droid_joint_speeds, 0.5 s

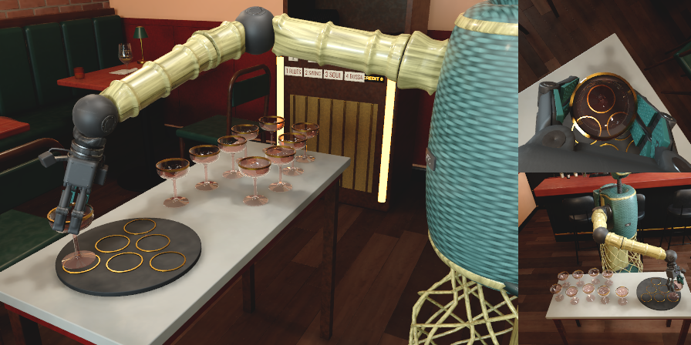R joints 101 22 68 81 88 60 47, 934 -12 134, 34 8 -94, 24 -97 0, 89. Torso joints 602. Base. Camera 464 916 621, 7 -92 -38, -100 -6 -2

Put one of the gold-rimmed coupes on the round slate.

[-0.01, 0.01, -0.01, 0.02, -0.02, -0.02, 0.01, 0.25, 0.000, 0.000, 0.000, 0.000]
